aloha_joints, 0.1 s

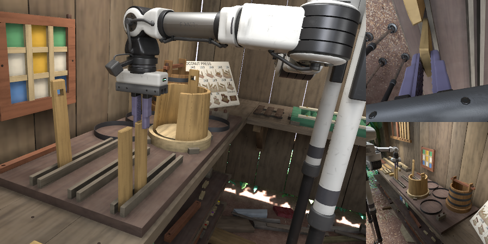R joints -98 99 88 117 80 91 -106, 565 273 217, -5 1 -100, 100 -6 -5, 12. Torso joints 689. Base. Camera 277 889 430, 28 -92 -29, -94 -32 10
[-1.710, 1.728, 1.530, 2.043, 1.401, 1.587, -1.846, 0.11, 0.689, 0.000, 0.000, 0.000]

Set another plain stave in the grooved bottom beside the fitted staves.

[-1.707, 1.766, 1.463, 2.030, 1.338, 1.630, -1.825, 0.00, 0.689, 0.000, 0.000, 0.000]
